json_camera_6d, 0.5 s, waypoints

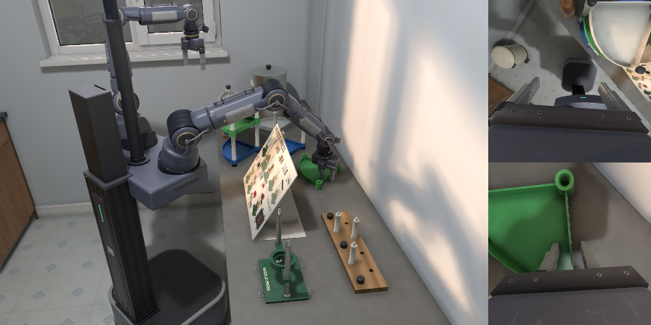R 361 60 1727, 18 74 65, 78 29 -55, 40. L -226 -445 1806, 3 87 49, 71 33 -62, 110. Base. Camera 936, -3 -87 -49
{"right": {"position": [0.361, 0.060, 1.727], "rotation": [0.592, -0.610, 0.526, 0.785, 0.289, -0.548], "gripper": 0.040}, "left": {"position": [-0.226, -0.445, 1.806], "rotation": [0.705, -0.365, 0.608, 0.709, 0.328, -0.624], "gripper": 0.110}, "base": [0.000, 0.000, 0.000]}

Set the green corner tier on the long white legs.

{"right": {"position": [0.361, 0.063, 1.729], "rotation": [0.593, -0.610, 0.526, 0.785, 0.289, -0.548], "gripper": 0.000}, "left": {"position": [-0.226, -0.445, 1.806], "rotation": [0.705, -0.365, 0.608, 0.709, 0.328, -0.625], "gripper": 0.110}, "base": [0.000, 0.000, 0.000]}
